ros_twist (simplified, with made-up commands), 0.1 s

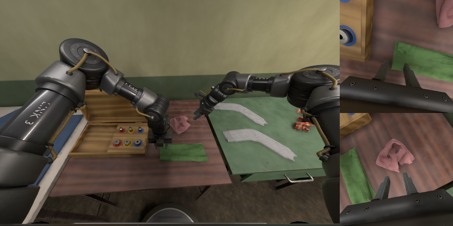R 626 -163 115, 10 41 -91, 97 -23 0, 36. L 436 45 73, 0 0 -100, 1 -100 0, 40. Base. Head 0 45. Camera 132 0 632, 71 0 -71, 0 -100 0

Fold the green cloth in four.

right_twist: {linear: {x: -0.035, y: -0.004, z: -0.014}, angular: {x: -0.02, y: 0.00, z: 0.04}}
right_gripper: {position: 0.044}
left_twist: {linear: {x: 0.016, y: -0.005, z: -0.006}, angular: {x: 0.00, y: 0.00, z: 0.59}}
left_gripper: {position: 0.044}
cmd_vel: {linear: {x: 0.000, y: 0.000}, angular: {z: 0.00}}
head: {pan: 0.00, tilt: 0.00}
